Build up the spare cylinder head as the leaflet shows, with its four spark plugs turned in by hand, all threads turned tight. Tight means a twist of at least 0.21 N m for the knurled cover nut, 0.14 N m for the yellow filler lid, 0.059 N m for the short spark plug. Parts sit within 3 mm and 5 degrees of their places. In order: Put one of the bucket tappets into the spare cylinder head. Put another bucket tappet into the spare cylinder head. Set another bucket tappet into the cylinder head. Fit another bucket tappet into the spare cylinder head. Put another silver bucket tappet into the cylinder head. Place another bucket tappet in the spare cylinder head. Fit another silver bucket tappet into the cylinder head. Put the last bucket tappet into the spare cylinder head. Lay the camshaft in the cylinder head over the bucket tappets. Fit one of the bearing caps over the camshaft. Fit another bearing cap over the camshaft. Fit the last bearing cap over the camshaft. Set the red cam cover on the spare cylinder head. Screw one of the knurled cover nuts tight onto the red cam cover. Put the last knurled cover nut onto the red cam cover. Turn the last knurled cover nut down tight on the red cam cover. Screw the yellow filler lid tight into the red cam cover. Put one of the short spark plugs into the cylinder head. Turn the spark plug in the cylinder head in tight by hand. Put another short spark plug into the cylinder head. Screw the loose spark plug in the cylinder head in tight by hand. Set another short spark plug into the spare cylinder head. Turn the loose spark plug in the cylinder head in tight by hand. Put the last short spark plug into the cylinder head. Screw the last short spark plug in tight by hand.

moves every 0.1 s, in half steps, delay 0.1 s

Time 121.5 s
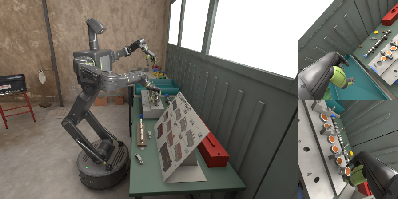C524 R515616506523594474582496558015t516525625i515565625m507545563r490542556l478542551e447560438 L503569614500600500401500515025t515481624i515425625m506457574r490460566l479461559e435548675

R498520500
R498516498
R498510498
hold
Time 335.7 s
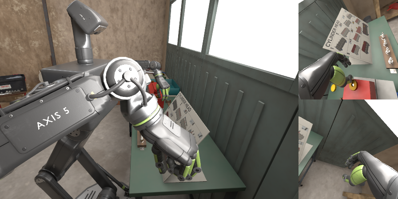C524 R514569312500600500598500482025t515527624i524567626m506567625r490540566l479539560e430546277 L519601488500600500443500582030t512471622i524425625m506425625r490460566l479461560e441560543

L484500520t504506501
L491500525t502509501
L503500527t499512502
L513500524t497510501
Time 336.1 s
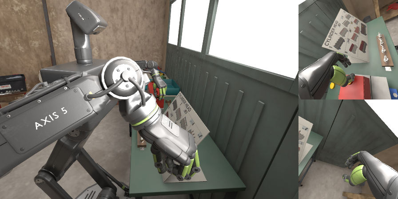C524 R514568313500600500598500482025t515527624i524567626m506567625r490540566l479539560e430546277 L515601492500600500443500582032t520473623i524425625m506425625r490460566l479461560e436562542

L522500519t494510501
L529500509t493506501
L528500497t493501500
L526498487t492496500
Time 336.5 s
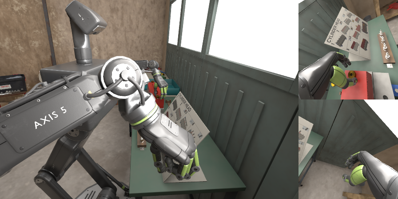C524 R514568313500600500598500482025t515527624i524567626m506567625r490540566l479539560e430546277 L519601495500600500442500582047t520488625i524425625m506425625r490460566l479461560e438561542

L517498478t493492499
L509498473t495489499
L504498478t500487499
Lt504487500
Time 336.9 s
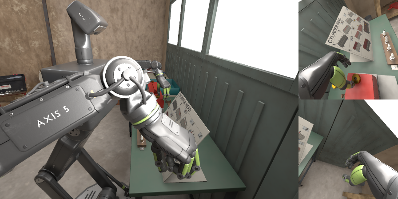C524 R514568313500600500598500482025t515527624i524567626m506567625r490540566l479539560e430546277 L522602493500600500442500582050t509490624i524425625m506425625r490460566l479461560e443559543

Lt506490500
Lt507493500
L495498493t507496500
L489498489t507500500
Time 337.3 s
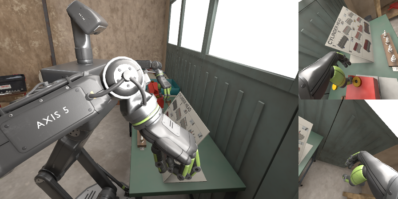C524 R514568313500600500598500482025t515527624i524567626m506567625r490540566l479539560e430546277 L523601491500600500443500582035t510475624i524425625m506425625r490460566l479461560e444559543

L484498484t506503501
L479500486t506505501
L475500493t506507501
L473500503t504508501e472518497
